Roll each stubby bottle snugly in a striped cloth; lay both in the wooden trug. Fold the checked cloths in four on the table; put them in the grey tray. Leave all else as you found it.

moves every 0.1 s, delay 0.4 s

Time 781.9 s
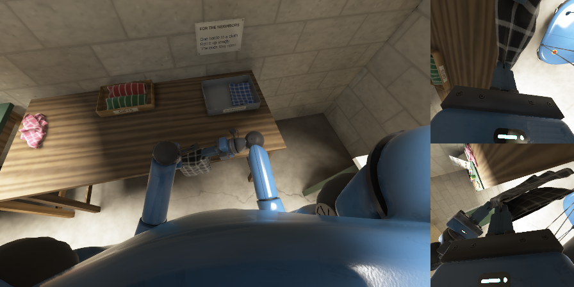C562 R492675326412547497547588496003e558657250 L466676321494595532519532407002e452657233

R501524503497503498500 L499523501495501500500
R501523504496504498500 L498523503495500500500
R500522505494505498500 L498522504495500499500
R500521507492506498500 L498520505495500499500
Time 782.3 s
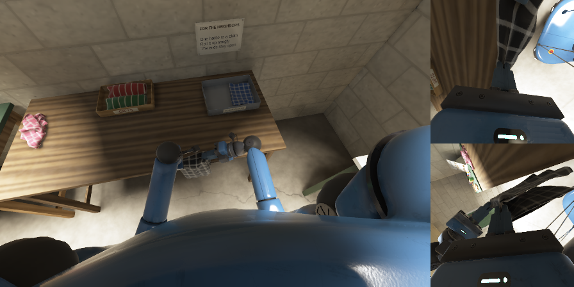C562 R492684327412547497547588491003e558657250 L466686322495596526520527406002e451657233

R500519508489507497500 L497518507494500499500
R500518510487508497500 L497517508494501499500
R500517511487509497500 L497517509494501499500
R500517510486510497500 L497517509494500499500
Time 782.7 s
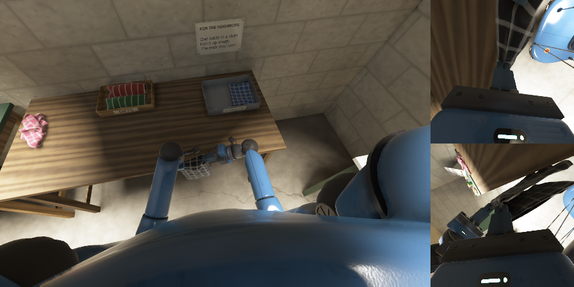C562 R491694329413548497548586482003e557657252 L465696324497598519520519404002e452657236

R500516511486510496500 L497515509494500499500
R499515512486510496500 L497513509494500500500
R499512512487510497500 L496512510493501500500
R500511513487510497500 L496510511493501499500
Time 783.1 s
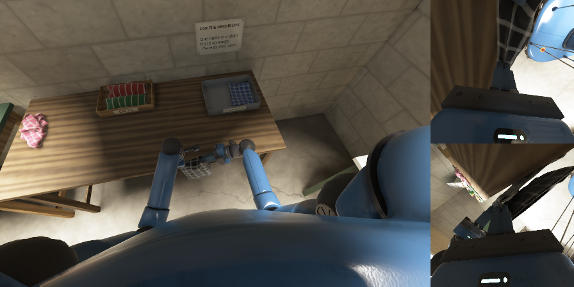C562 R490702333414551497547579461003e556657257 L465704327499599511520511403002e453656242

R499510514486510497500 L496509512494500499500
R499510514487510496500 L496509512494500499500
R500509512488509496500 L496508511494500499500
R500507511490508497500 L497506510495501500500
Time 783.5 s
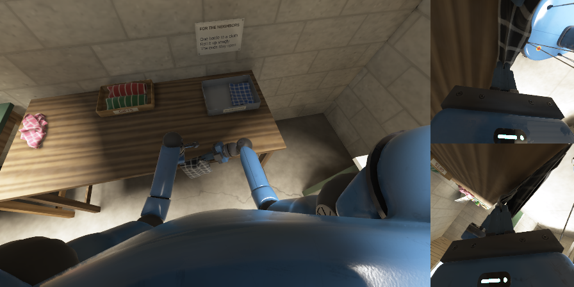C562 R489708337415553498543566439003e555656262 L464709332500600501520501402002e454655250

R501506508493506498500 L497504507497501500500
R501504505496504499500 L497502503498500500500
R501502502498502499500 L498501501
hold
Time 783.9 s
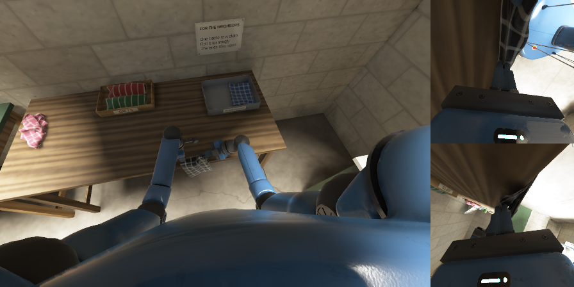C562 R488712342417556497537551422003e554655269 L463713337502600492520492402002e454652260

R502500501
hold
hold
B504500500
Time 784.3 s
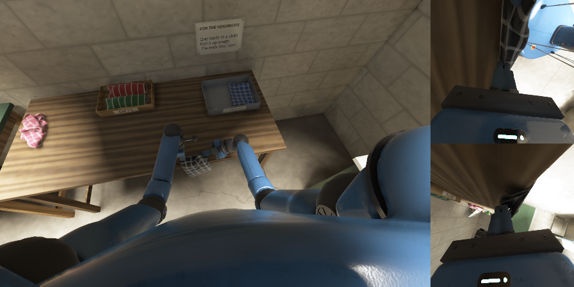C562 R488713344417556497534546418003e553655272 L463714338502600490520490403002e454651264

B511500500
B519500500
B525500500
B529500500
B529500500
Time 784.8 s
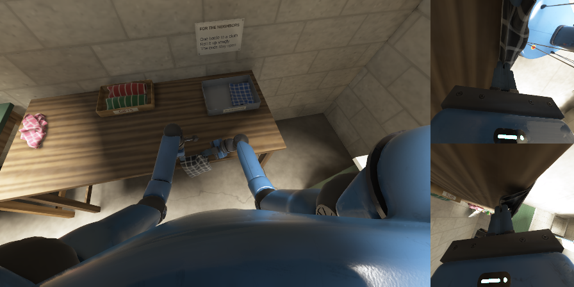C562 R488713345417556497534546418003e553655272 L463714339502600491520490403002e454651265

B527500500
B522500499
B515500499
B507500500
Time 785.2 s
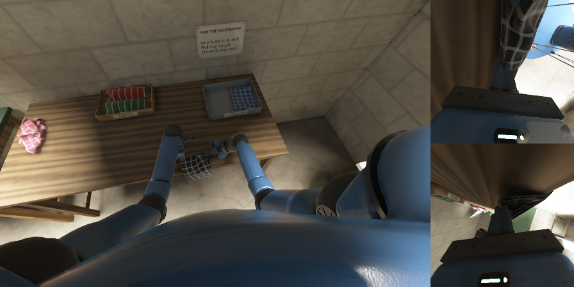C562 R488713344417556497534546418003e553655272 L463714338502600491520490403002e454651265

hold
hold
hold
hold
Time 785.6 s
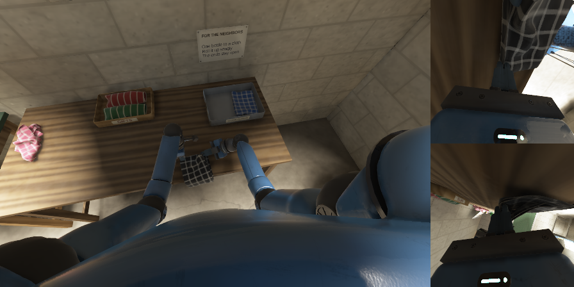C562 R488713344418556497534546418003e553655271 L463715338503599490520490403002e454651263

hold
R500500501500500500500 L500500501500500500500
R500500500 L500500500
hold
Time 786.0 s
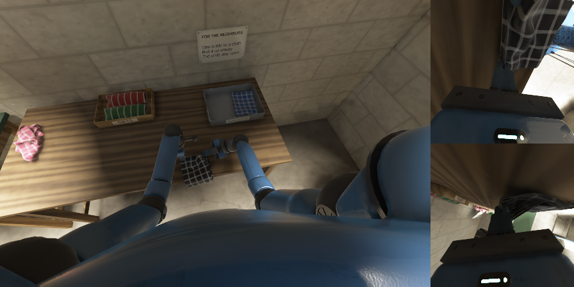C562 R488713345417556497534546418003e553655272 L463714339502600491520490403002e454651265

hold
hold
hold
hold
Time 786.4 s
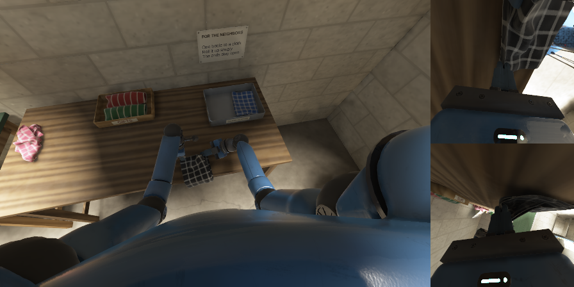C562 R488713344417556497534546418003e553655271 L463714338502600491520490403002e454651264

hold
R501501501 L500500501499501500500
R502502502499502499500 L500501502
R503503503498503499500 L500503505498502500500
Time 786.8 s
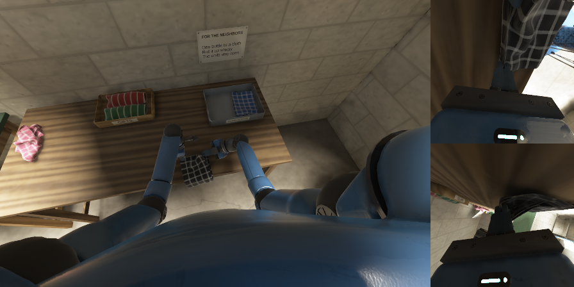C562 R488713344417556497534546418003e553655272 L463714338503600491520491403002e454651264

R504504505497504499500 L501504508496503500500
R505506507496505498500 L501505510496504500500
R506508507496506498500 L501506511496504499500
R506508507496506498500 L501507511496505499500
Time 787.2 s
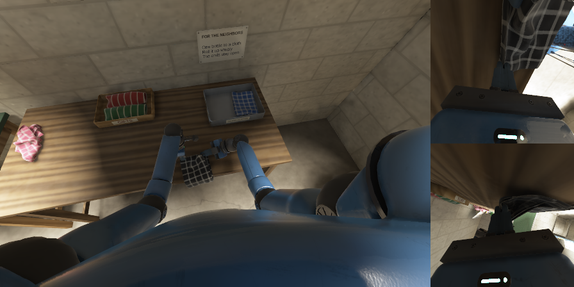C562 R488714345417556497534546418003e553655272 L463715339503599490520490402002e454650265

R505507506496506498500 L501506511496505500500
R505507507497506498500 L501506511496504501500
R505508507496506498500 L501507511496504500500
R505507507496505498500 L501506510496504500500
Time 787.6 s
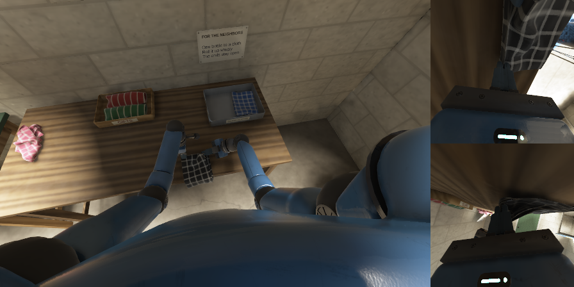C562 R490716347418557500529541413003e553654273 L464717343503599484514484402002e455647273

R504506506497505498500 L500505509497503500500
R503504504 L499503506498503500500
R503503502499502499500 L499501503
hold
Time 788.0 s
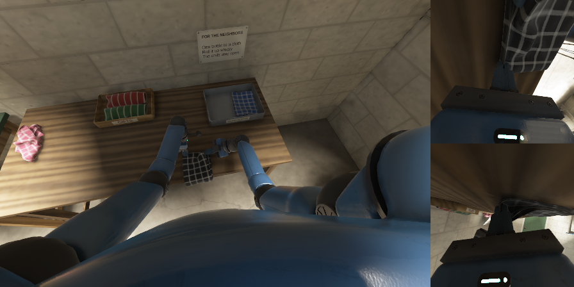C562 R491719350419559503522535409003e553654276 L465721348502597478508478403002e456640285

hold
L498500501
hold
hold
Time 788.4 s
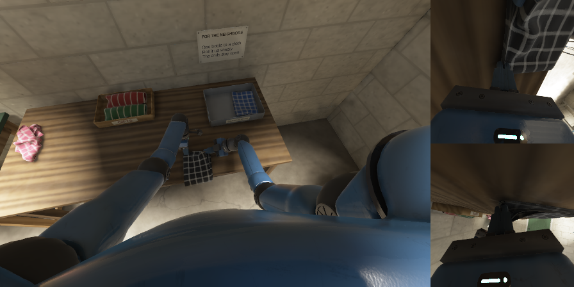C562 R492721351420559504518532407003e553653277 L466722350502597474504474403002e457634292

hold
R502501500500501499510
R502501500500501499504
R502501500500500499507
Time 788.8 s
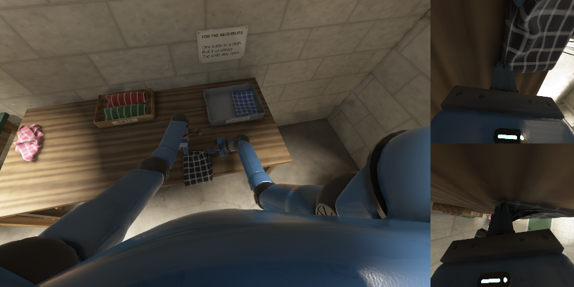C562 R492721352420559504518531407003e553653277 L466722350502597474504474403002e457634292

hold
hold
hold
R500499499500500499507
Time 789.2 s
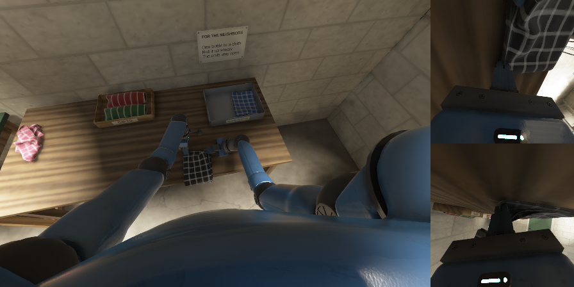C562 R492721352420559505518531407003e553653277 L466722350502597474504474403002e457634292

hold
R501499500
R504499500
R509498500
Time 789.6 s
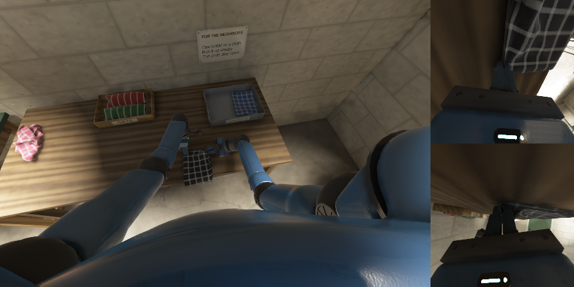C562 R492721352420560505518531407010e553653277 L465722350501597474504474403002e457634292

R514497499
R517496499500500500503 L500500499499500501510
R517496500 L500500500500500501504
R516495500 L500500501500500500507
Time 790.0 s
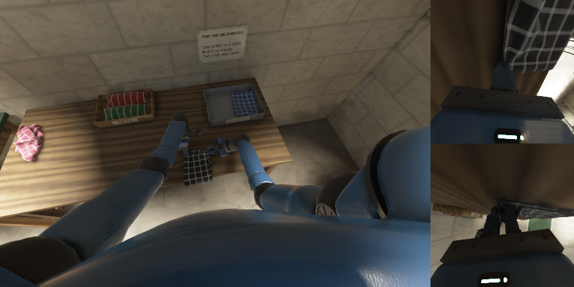C562 R493720352421561505518531407017e553654277 L465722350502597474504474403002e457634292

R513492500 L500500501
R509489500 L500499502500500500514
R507487500 L500499502
R507486499 L500499503500500500520
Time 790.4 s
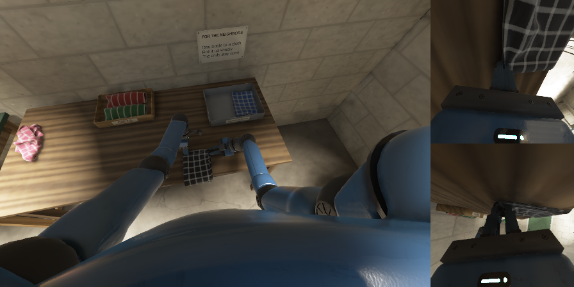C562 R500719352420560505518531407017e555654275 L465722351501597474504474404003e457633293

R507486499 L500498503
R507486499 L499497503
R506487497 L498491502
R505487494 L496481501
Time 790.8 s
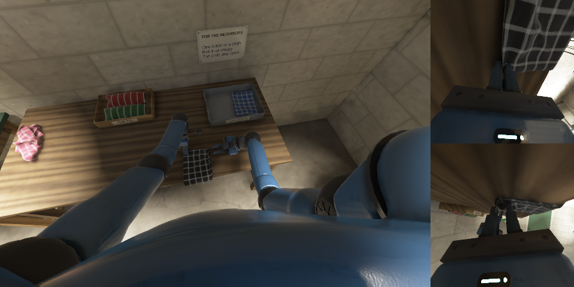C562 R505715351421561504518531407020e556655273 L465722351501597474504474404016e457632294

R505486492 L494475500
R505486491 L493472500
R505487490 L493470499
R505487491 L493470499
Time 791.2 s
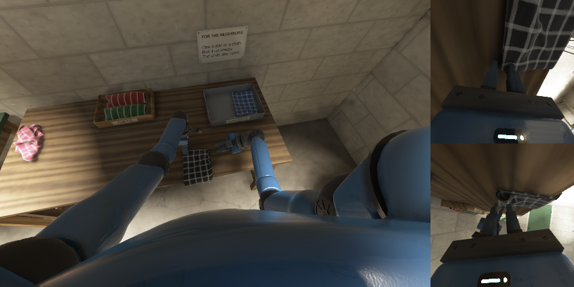C562 R508709351421561505518531407020e556655270 L465720353501597474504474404023e457631295

R504489493 L494475500
R503492495 L496483500
R501495497 L498491500
L499496500
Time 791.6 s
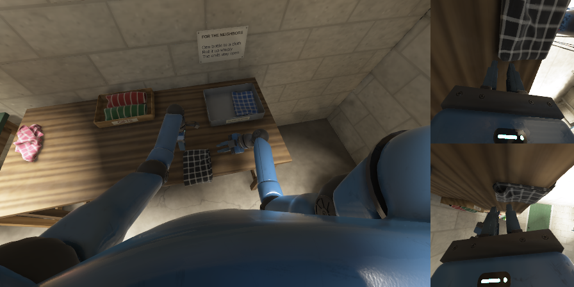C562 R510702347421561505518531407020e557656265 L462708353501597474504474403023e456636290

hold
L500500500
hold
hold
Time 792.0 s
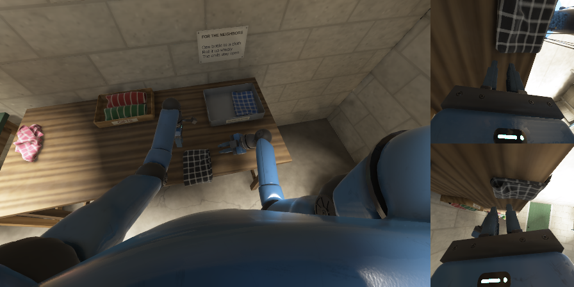C562 R512699345421561505518531407020e557656262 L460700353501597474504474404023e455637288

R501500499
hold
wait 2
L500500499 B495502500
B485508500
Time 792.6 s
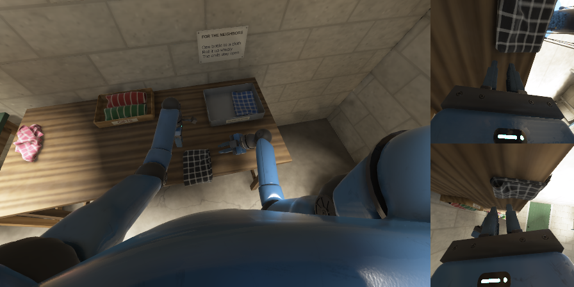C562 R512699345420560504518531407020e557656262 L460700353501596474504474404023e455637288

L500499498 B474515500
B464521501
B459524501
B459524501
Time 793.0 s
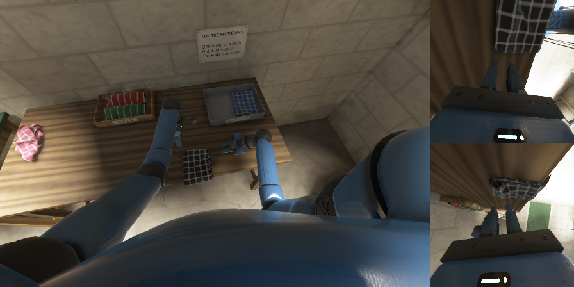C562 R512699344420560504518531407020e557656262 L460700352501596473504473404023e454637288

B466519500
B477513500
B490505500
hold
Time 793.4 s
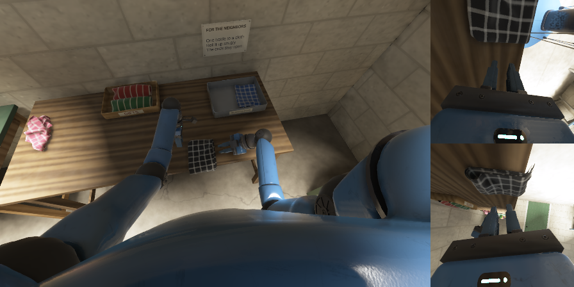C562 R512699345420560504518531407020e558656265 L460700353501596474504474404023e456637291

hold
hold
hold
hold
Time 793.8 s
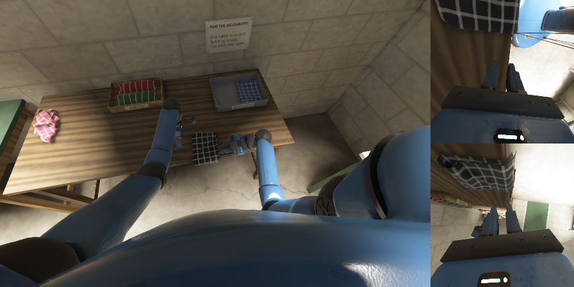C562 R512698345421561505518531407020e558656264 L460699354501597474504474403023e455637290

hold
hold
hold
hold
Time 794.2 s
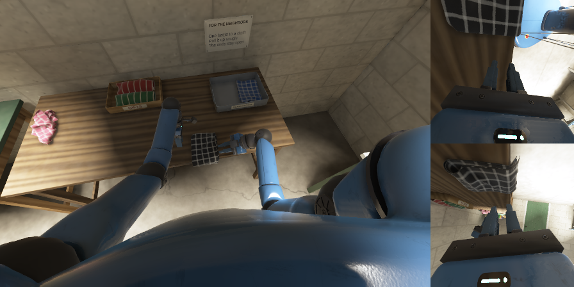C562 R512699344420560504518531407020e557656262 L460700352501596474504474404023e454637288

R500501500501501500500 L499499500500502500500
R500500497502501500503 L498498498501505500500
R500500495503502499500 L496497497503508499500
R501501494504504499505 L494495498504512499500
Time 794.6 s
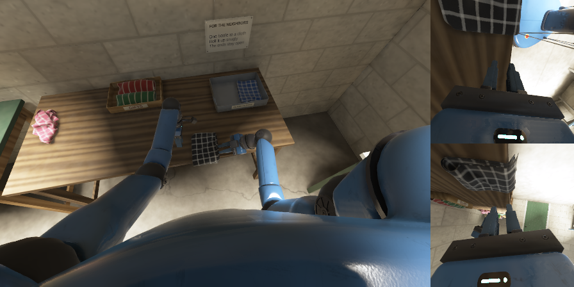C562 R512699344421561504518531407020e557656262 L460700353501597474504474404023e455637288

R501503493505505499500 L493494498505515499500
R501503494506506498500 L493494498505517499500
R501503493506506498500 L492494498505518499500
R502503493506505498505 L492494498505518499500
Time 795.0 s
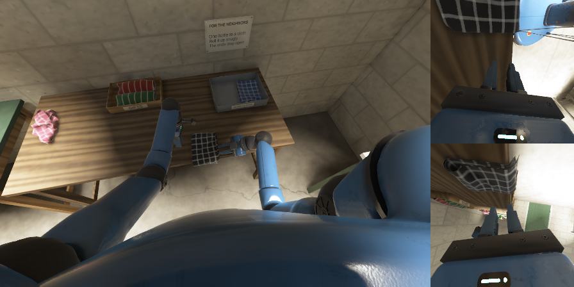C562 R512699343421561509516534407025e557656260 L459699352499597477495477403023e455639287

R502503493506505498500 L492494498505518499500
R501503492506506499503 L493494498505517499500
R501503492507506499500 L493494498505517499500
R501502493507505498503 L493494498505518499500
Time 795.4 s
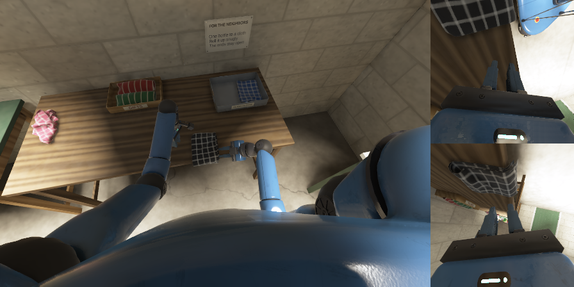C562 R512701340424562521509542410030e557656250 L455696351496599485469485406023e454642281

R502502493506505498500 L493493498505518499500
R502503493506506498500 L493494498505518499500
R501503493506506498500 L493494499505518499500
R501503493506505499505 L493494498504517499503
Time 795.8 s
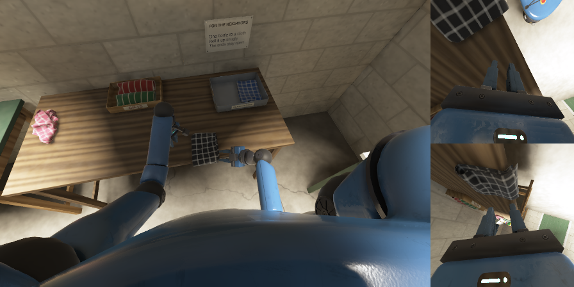C562 R513702337428561533503551414036e557656240 L452693351495600494444492417023e453646275

R500503493506505498500 L494494497504517499500
R499505493506505497504 L495496496504518500500
R497506494505504496500 L497498496503518501500
R495507495504504495503 L498500495501518502500
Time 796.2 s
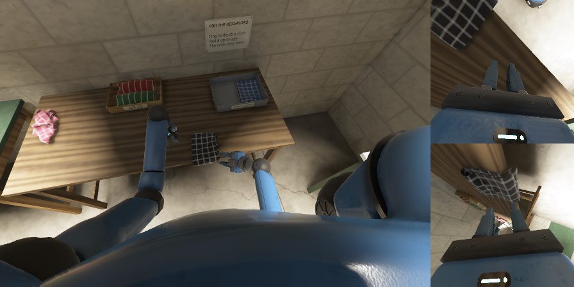C562 R514703334433559545497558419041e558654231 L449691350496600504423499436023e451648270

R494508496505504495500 L498501495500519502500
R493508496505503495504 L498501495501519502503
R493508496504503495500 L498501494501518503500
R493508496504503495503 L498501494500518503500
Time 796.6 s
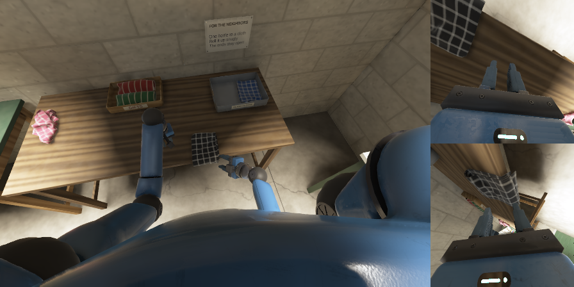C562 R513706332439559554495565424048e562651224 L447689348497600509409501459026e451650266

R494508496504503494500 L499501494500518502500
R493508495505503494504 L499502494501518502503
R493508495505503495500 L498501494501518503500
R493507496504503495504 L498501495501518503500
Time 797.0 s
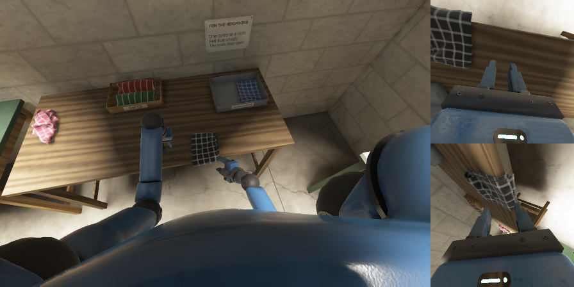C562 R510710330447559561497570429055e568650223 L446690346496599511401498487029e450652262

R492508496504503494500 L498502494501518503500
R492507496505503495503 L498501494500518503500
R493507496504503495500 L499501494500518502500
R493507497504504495503 L499501494501519502504
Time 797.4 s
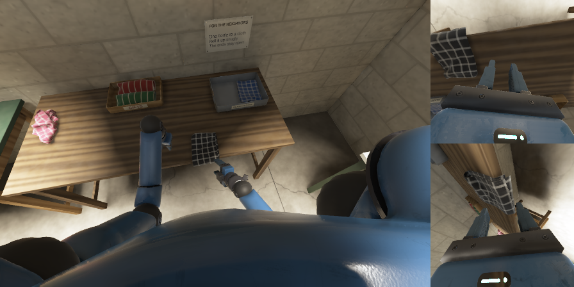C562 R507713328455559567500575434063e575650226 L445690343496599513401494515032e450653259

R493507498505504495500 L499501495501519503500
R494507499505503495500 L499501495500518503500
R494507502504503496500 L501502495500518503500
R494508505502504496504 L502502495500518503500
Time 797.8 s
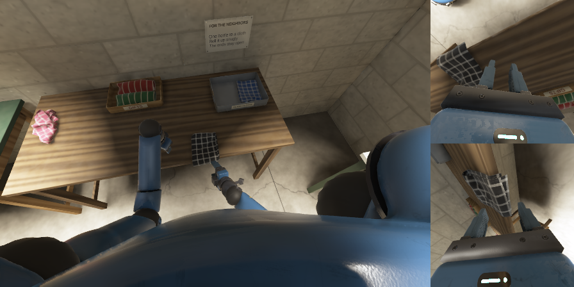C562 R503717326463557573504579439069e579651232 L445691340496599515410490542032e450654255

R494508508502504497500 L502502495500518503500
R494509509501504497500 L502502496499518503500
R495510510501504497500 L503502496499518503500
R494509511501503497503 L504502496499518503500
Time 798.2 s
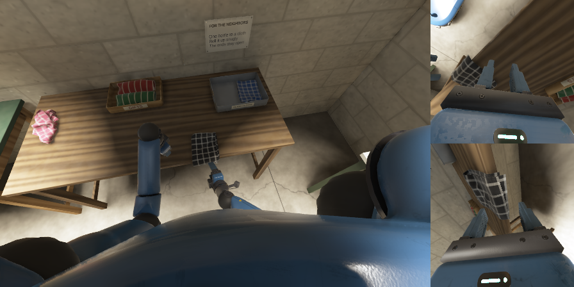C562 R500720326471554579506583445073e578653239 L445692338496599517426486566036e450655252

R495509511501503497500 L503502496499518503500
R495509510501504497500 L503502496500518503500
R495508509501504497500 L503502496500516502500
R496507508501502498500 L502501496500514502500
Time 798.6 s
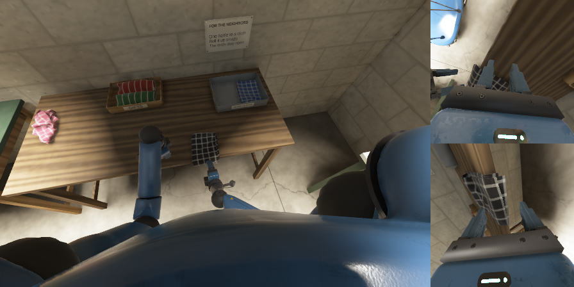C562 R498724330478554581507584446076e572655245 L446693336496599517449484584036e451655249

R497505505500502498500 L502501498500510502500
R498503503 L502501499499506501500
hold
hold
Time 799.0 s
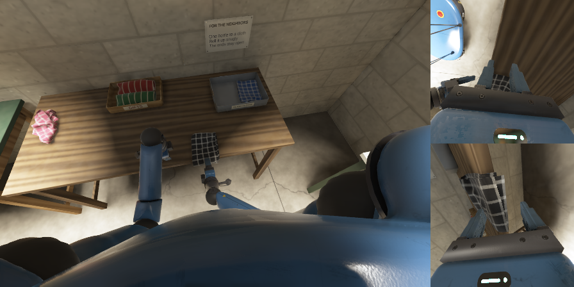C562 R495728335484553583508585447076e564656249 L447694335497598517473483595036e451655247

hold
R499500505501500500500
R498500510
R497499516
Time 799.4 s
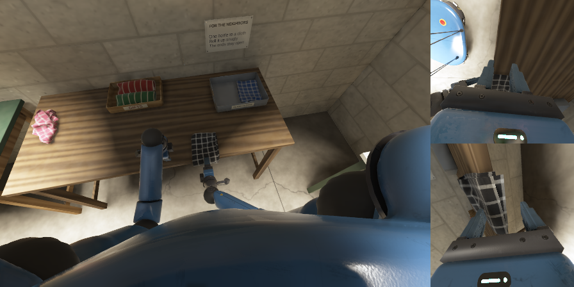C562 R495729336486554583509584447076e561656251 L448694334497599517481483597036e451655247

R497499521500500500497
R496499519
R497497514500500500488
R499494507
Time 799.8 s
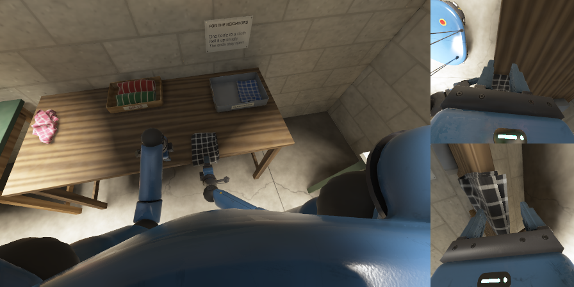C562 R494729339486553584509585448076e559657252 L448694334497599517481483597036e451655247

R499492500500500500488
R500492497 L500499499
R501492497500500500491
R501493496
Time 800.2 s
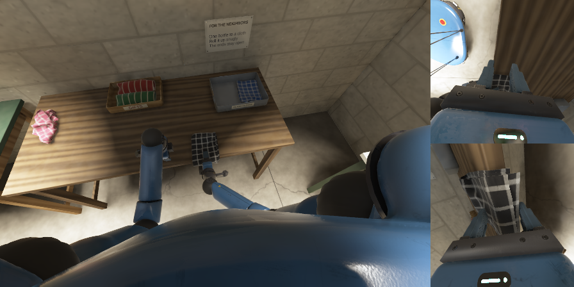C562 R493728346486553584509585448064e555657255 L448694334497599516481483597036e451655247

R500493497500500500491
R500495497
R500496498500500500492
R501497498
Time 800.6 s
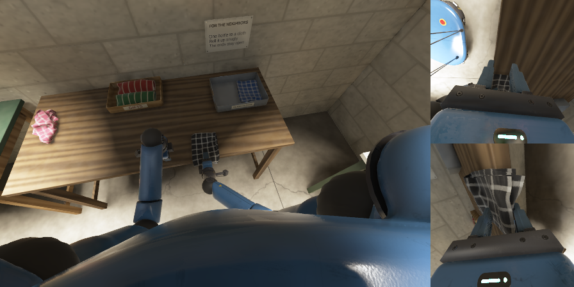C562 R493725346486553584509585448047e557657254 L448694334497599517481483597036e451655247

R501497498500500500491 L500500500
R501500498
R500502498500500500492
R500503498
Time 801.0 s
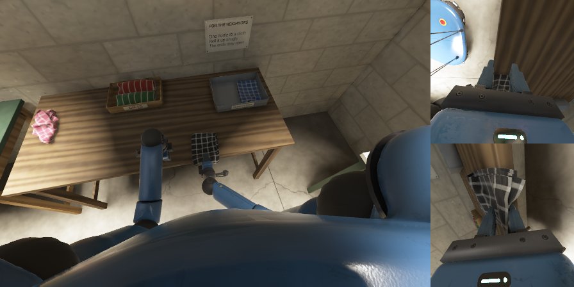C562 R493723344486553583509585447030e558657253 L448694334497599517481483597036e451655247

R500503498500500500493
R500502498
R500502499
R501502499
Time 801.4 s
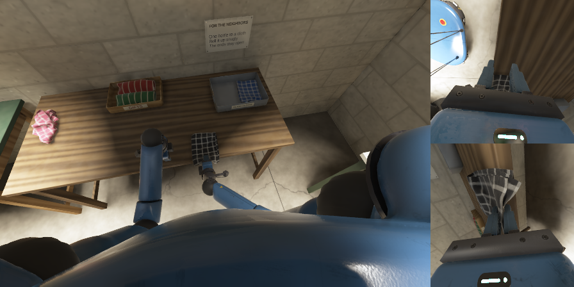C562 R493723344486553583509585447013e559657252 L448694334497599517481483597036e451655247

R500502499
R500501499
R500500499
hold
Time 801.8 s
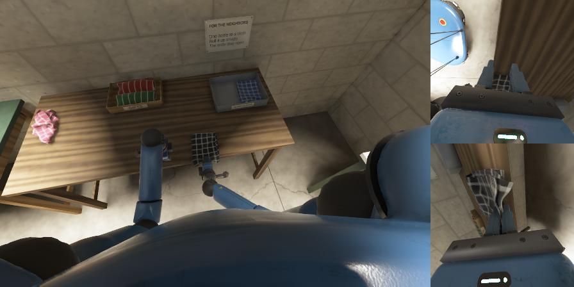C562 R493725343486553583509585447008e559657252 L448694334497599517481483597036e451655247

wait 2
R500498500
R500495501
R500490502499499500500
R499486504498498500500
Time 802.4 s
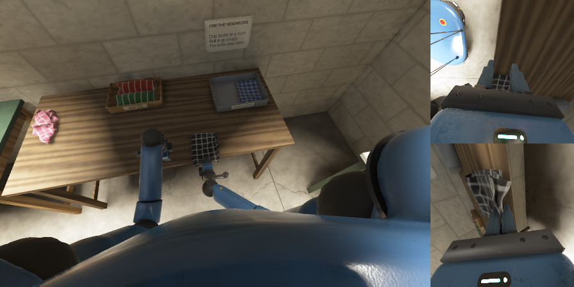C562 R493725343486553584509585447008e559657252 L448694334497599517481483597036e451655247

R499483505498498500500
R499481505498498500500
R499480506
R500480507499500500500
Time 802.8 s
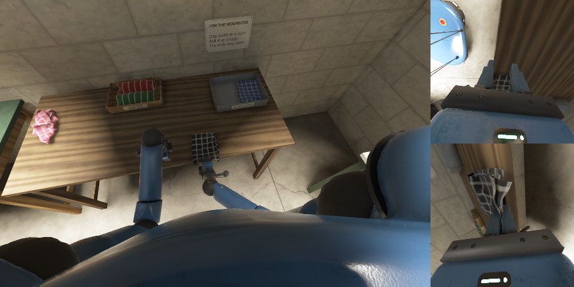C562 R493722343486554583509584446008e560657252 L448694334497599517481483597036e451655247

R500481508498500499500
R499481508
R499481508499500500500
R499481508498500500500
